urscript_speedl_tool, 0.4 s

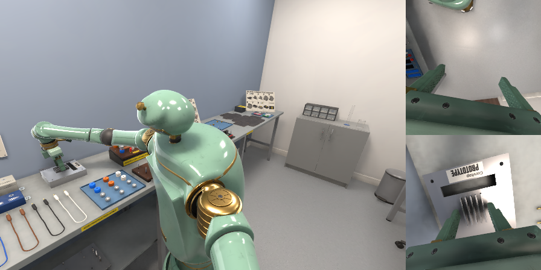R -716 568 870, 9 99 12, 79 0 -61, 56. L -180 504 113, -1 100 0, 51 0 -86, 110. Base. Camera 627, 2 37 93, 100 -7 0

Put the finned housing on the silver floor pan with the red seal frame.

speedl(in_tool([-0.003, 0.000, 0.015, 0.00, -0.01, -0.01]), a=5) # right
rq_move(125) # right
speedl(in_tool([0.000, 0.000, 0.000, 0.00, 0.00, 0.00]), a=5) # left
rq_move(0) # left
set_base([0.000, 0.000, 0.000])
